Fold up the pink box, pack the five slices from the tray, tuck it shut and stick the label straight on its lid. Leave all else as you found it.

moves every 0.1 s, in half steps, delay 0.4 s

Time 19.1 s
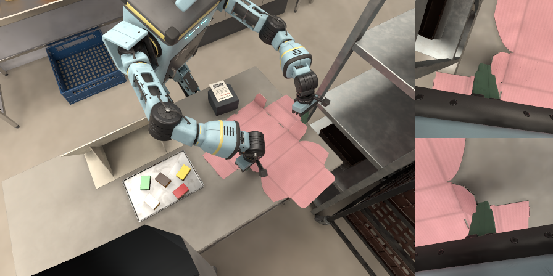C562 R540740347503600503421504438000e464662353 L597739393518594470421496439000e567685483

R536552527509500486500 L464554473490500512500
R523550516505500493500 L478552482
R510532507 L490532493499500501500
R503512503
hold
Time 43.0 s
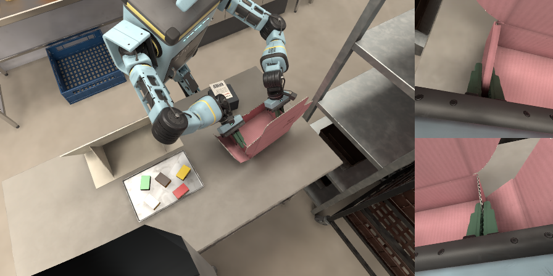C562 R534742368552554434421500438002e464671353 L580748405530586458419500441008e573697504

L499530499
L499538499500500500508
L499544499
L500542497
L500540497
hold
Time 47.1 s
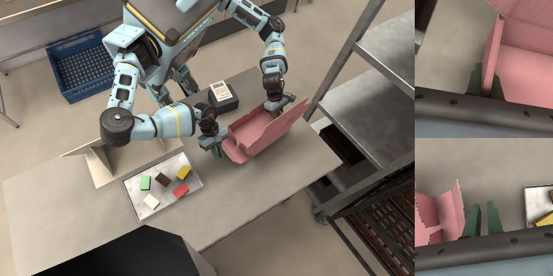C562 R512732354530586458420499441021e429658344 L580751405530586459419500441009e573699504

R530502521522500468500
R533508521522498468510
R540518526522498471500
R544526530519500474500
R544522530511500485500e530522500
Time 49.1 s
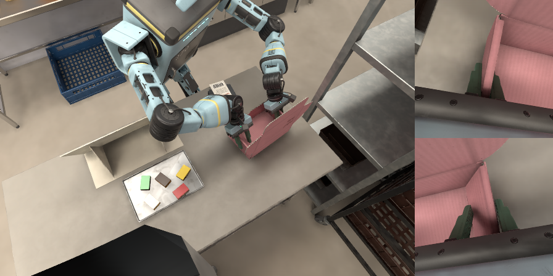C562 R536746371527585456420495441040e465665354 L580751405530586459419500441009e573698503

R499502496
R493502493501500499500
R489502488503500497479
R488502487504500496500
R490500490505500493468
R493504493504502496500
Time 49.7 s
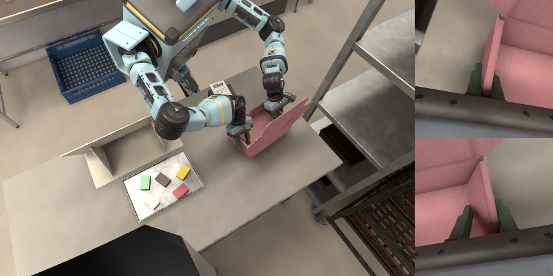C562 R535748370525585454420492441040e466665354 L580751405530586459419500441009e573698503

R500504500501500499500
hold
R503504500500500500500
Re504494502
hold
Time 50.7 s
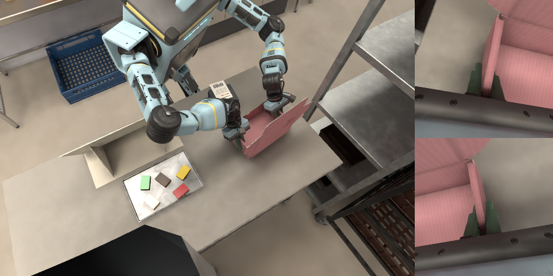C562 R533747369530585458420499441009e460665351 L579751404530586459419500441009e572698503

R503542500
R503538500
R501536499
hold
R503532497
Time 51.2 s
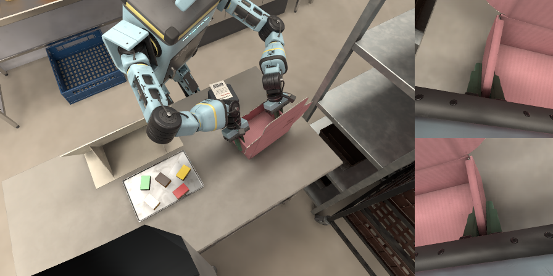C562 R533750369530586458419499441010e461667352 L579751404530586459419500441009e572698503

hold
hold
R504514496 L503506500497498500507
R509498498497496497500 L504500507497496500500
R524496502496486496500e507492502 L505498528499486499500
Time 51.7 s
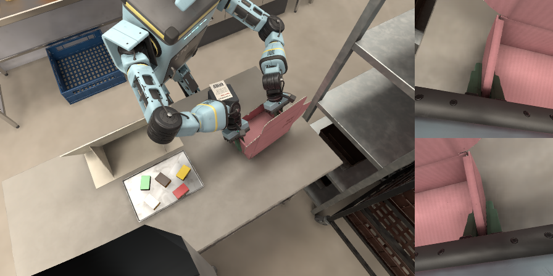C562 R532751369529587459419499441010e461667352 L579751404530586459419500441009e572698503

R539496510496476496500e518490508 L504500548499476499500
R546498517497470497500 L500502559499472499507
R549498520499468499500 L498502559500472500500
R550500522499468499500 L495504559500472500500
R551500523500468497500 L493504558500472500500
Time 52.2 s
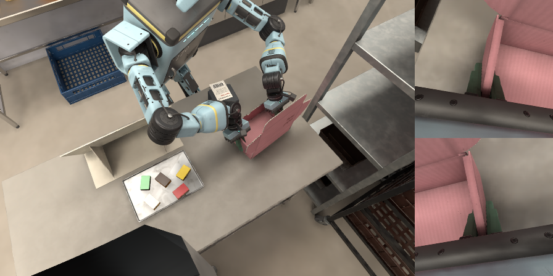C562 R536751370533586462424500435010e462666352 L580750408533586461423500436009e574699507

R550500527500468497500 L491504558500472500500
R551500529500468497500e528494515 L489504556500470500500e500508527
R554500532500468497500 L488504558499470501500e500508527
R552502533500468497500 L488504558499470501500e498510527
R550502533501470499500 L485506557500468500500e496514522
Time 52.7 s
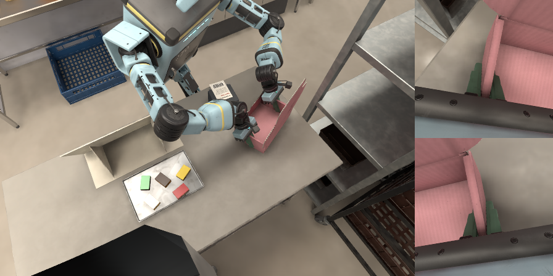C562 R548750375542586472446500416010e467666355 L580750424543586472444500417009e574702516

R545500532500472497500 L487504553500470500500
R529502520500484497500 L490504534500482500500
hold
R501500499500502497507 L499504501501498499500
hold
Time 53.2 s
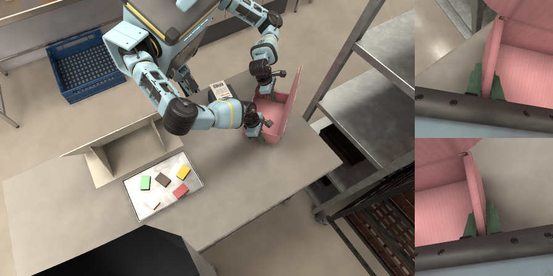C562 R561750383549586486472500404009e475664360 L577750440549586485471500404009e574705522

R501502499
hold
hold
L500500500500500500500
hold
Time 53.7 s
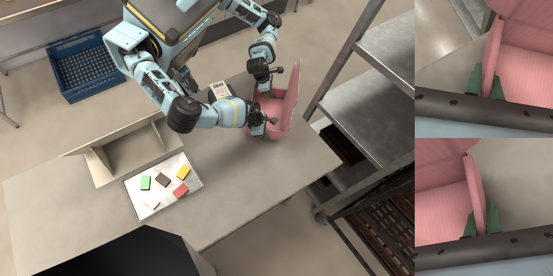C562 R563750385550586488477500403009e476664360 L576750443550586488476500403009e573705523

hold
hold
R501502499499502499521 L500500500500500500521
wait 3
R500484500501500501500 L499484501501500504500
R497444503504498510500 L496438504502498511500
R496404504504498516500 L495400510505500517500
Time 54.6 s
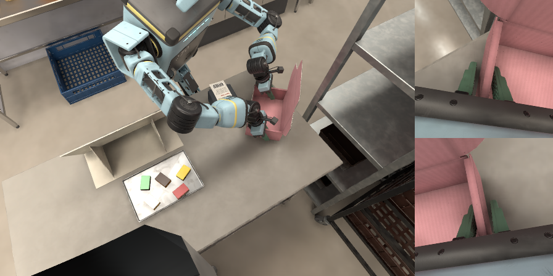C562 R564750384550586488476500403030e476665360 L576750443550586487476500403030e573705523

R493390507504498519500e495424507 L498394521508510520500e529438508
R488390505504498516500e491430505 L502410531509524519507e534424531
R486390499e477436499 L505430541509542516500e526434552
R480392494501500504500 L507450546509554513508e516452567
R478390493 L509458551510558510500
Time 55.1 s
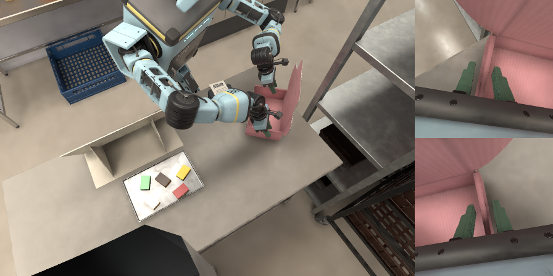C562 R563733385542590490477500403030e475653360 L575733445540591489474500404030e577697523

R478390493 L512460554510560510506
R478392491 L511462556511560512500
R479410492e467458500 L511460556511560512506
R489452497 L510460558511560512500
R499488499 L511468550508550509500
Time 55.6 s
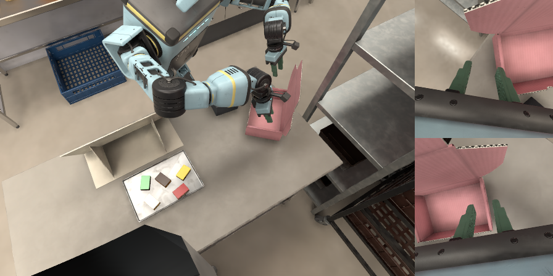C562 R558703384538592491477500403030e466638359 L578718458523596483432503427048e581684541

L506484527504528504500
R501500499
hold
hold
hold
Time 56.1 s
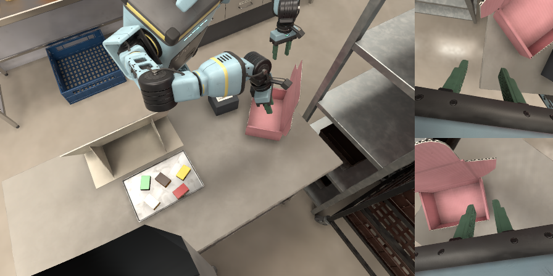C562 R555691383538592491477500403030e462632359 L580709471506598483407500464054e580677554

hold
B497499494
B492496481
R497500500 L497498500 B485493465
B478490451
B472488440
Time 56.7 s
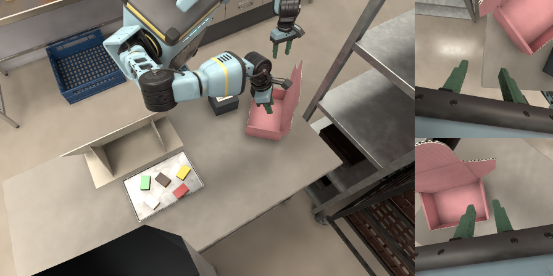C562 R555691383538592491477500403030e461632359 L580709470506598483406500465054e580677553

B469486433
B467486429
B467486428
B469487432
B473488439
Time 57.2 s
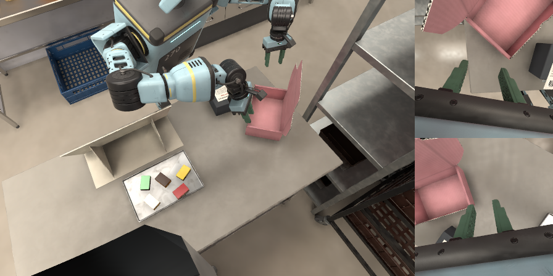C562 R520691368535592484459500409030e424632363 L561709450503598483401500483054e577677531

B478490450
B483493463
B490496479
R503500500499500501500 B498498490
B506498488
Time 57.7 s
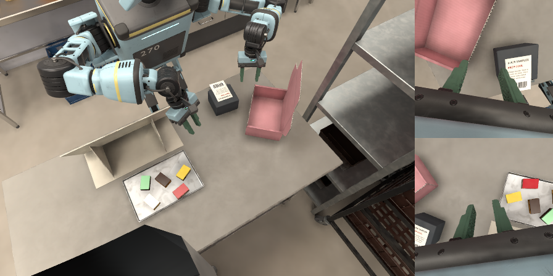C562 R473691361531592476438501421030e379632378 L532709430499598482400500507054e567677505

B512495475
B518491459
B522488446
B526485436
B529484430
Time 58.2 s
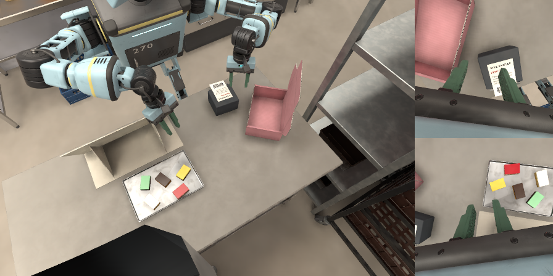C562 R462691357529592473433499426030e368632381 L526709421497598482401500514054e566677494

B530484428
B529485430
B526486435
B523487444
B518490455
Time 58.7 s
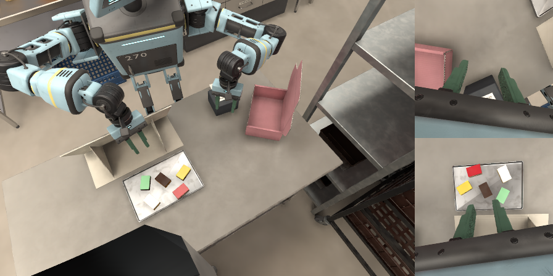C562 R425691335522592468417500444030e340632381 L503709383493598484407500537054e559677444

B513494470
B506497485
hold
hold
hold
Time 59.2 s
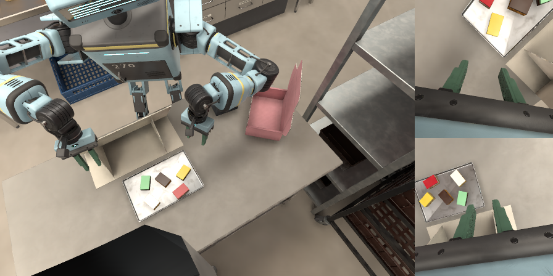C562 R392691324515592464408500461030e318632385 L477709356491598485416500554054e545677406

hold
hold
hold
hold
L481530477
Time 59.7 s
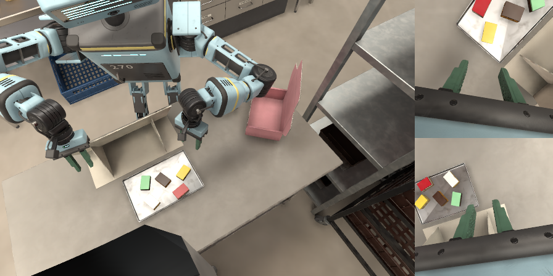C562 R391691325515592464408500461030e318632386 L477709356490598485416500555054e544677405

L462562453
L454578444
L458580446
L472588464
L485590481
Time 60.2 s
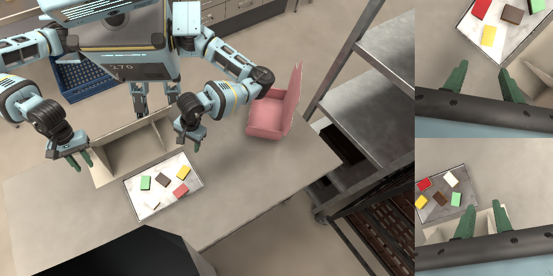C562 R391691325515592464408500461030e318632386 L473716351490598485416500555054e540681401

L496560493
hold
L500500500
hold
hold
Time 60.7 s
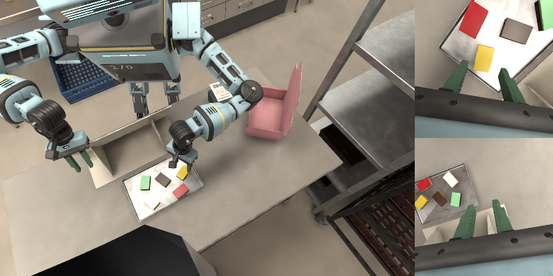C562 R391691325515592464408500461030e318632386 L467737343490598486416500555054e533691398

hold
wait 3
L499536501501500499497
L497572500501500499496e494522505
L497574500500500500500
L499550499499500501497
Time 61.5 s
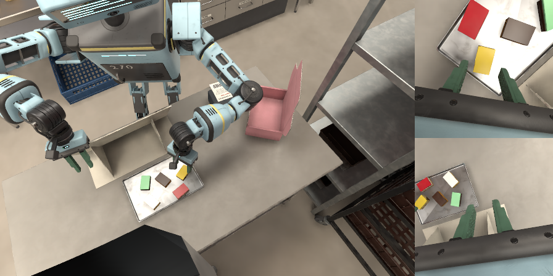C562 R391691325515592464408500461030e318632386 L467737343490598485416500555054e534691398

L499528501
L500508500500500500497
L500500500
L500500500500500500497
hold
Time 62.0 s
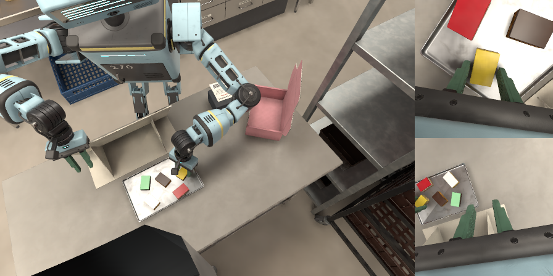C562 R391691325515592464408500461030e318632386 L466751343490598486416500555044e532696399

L500500500500500500497
hold
L500500500500500500497
hold
hold
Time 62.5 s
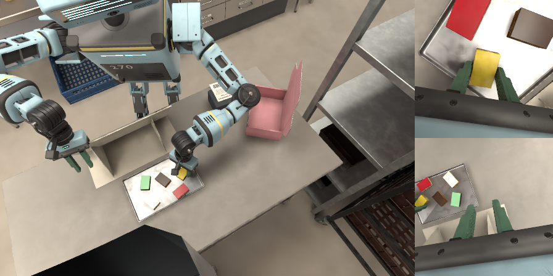C562 R391691325515592464408500461030e318632386 L466751343490598486416500555038e532696399

hold
L516460515500490500500
L537422534500478500500
L567424555499462499500
L591450571500450500500
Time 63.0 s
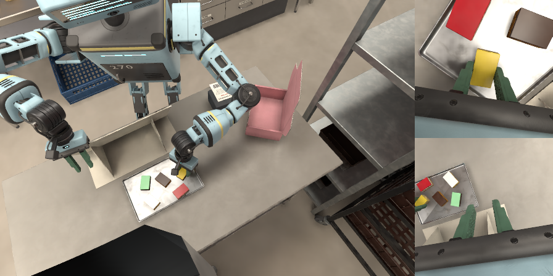C562 R391691325515592464408500461030e318632386 L466751343490598486416500555036e532696399

L602462580500446500500
L603464582501446501500
L603464582501444501500
L603462582500444500500
L603464582500444500500
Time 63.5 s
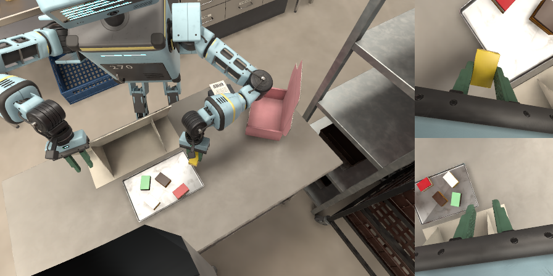C562 R391691325515592464408500461030e318632386 L485735358496598483402500522036e548686415

L603468582500444500500
L604478583500444500500
L606486585503444500500e496410629
L606494585501444501500
L606500585500444500500
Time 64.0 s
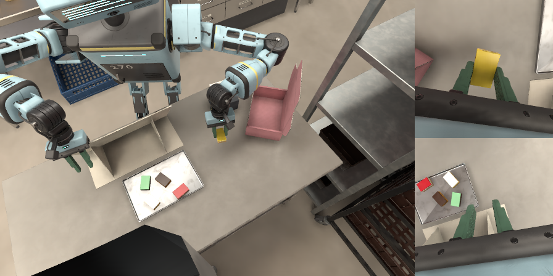C562 R391691325515592464408500461030e318632386 L515726382506598483406500465036e561666446

L607504586501444499500
L606504585500444500500
L606504585500444500500e457460578
L604506583500444500500e462474565
L600518573500450500500e476486539
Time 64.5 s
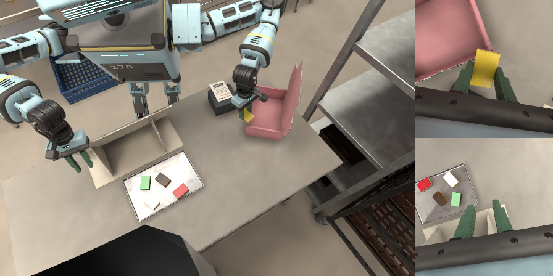C562 R391691325515592464408500461030e318632386 L540725403513599488432500426036e556643478

L590530556500460500500e491496517
L555524530501478499500e500502503
L519510509
hold
hold
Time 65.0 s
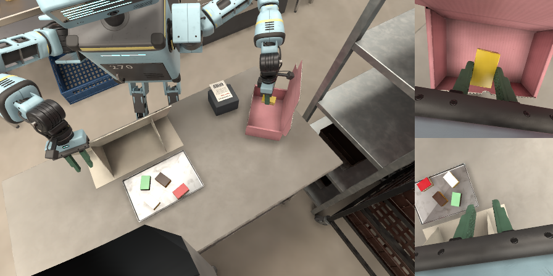C562 R391691325515592464408500461030e318632386 L567729423516599495474499404036e548637492

hold
L500500500
L510518496
L530552488
L536578486500502500500
L524586491
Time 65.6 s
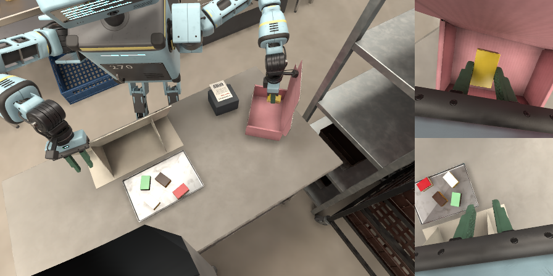C562 R391691325515592464408500461030e318632386 L570730424517598496476500403036e548637492

L509570498
L500544500e512522483
L500522500
L500508500
hold
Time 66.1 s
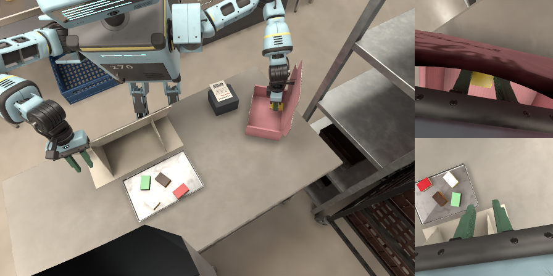C562 R392691325515592464408500461030e318632386 L576748422517599496476500403036e555644482

L500500500
hold
L500500500500500500511
hold
hold
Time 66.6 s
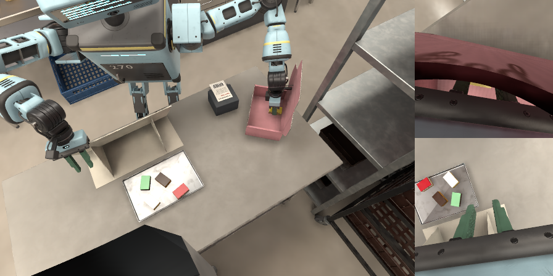C562 R391691325515592464408500461030e318632386 L576751422517598496476500403036e555646481

hold
L494470503
L484420504
L463390499e467460550
L441392486500504500500e470468541
L424420462500508500500e491486508
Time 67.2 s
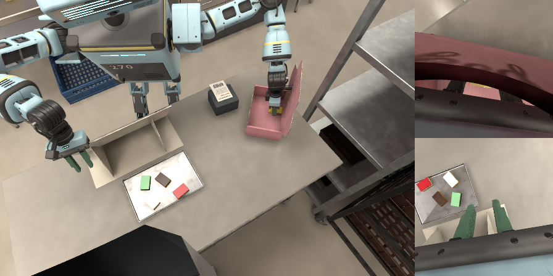C562 R391691325515592464408500461030e318632386 L575749422517598496476500403047e555645482

L412460429501512501500e520510465
L407488409501516501503e540534431
L405498403501516501500e546548414
L405494403499516501500e542562401
L403496404499516501500
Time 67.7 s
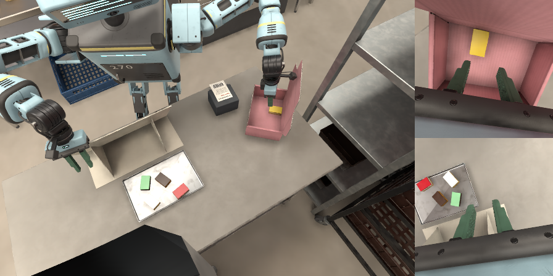C562 R391691325515592464408500461030e318632386 L559726414517598495471500404047e551639487

L405496403500516500500
L406498404500516500500
L406498404500516500503
L405498406500516500500
L405496406499516501500
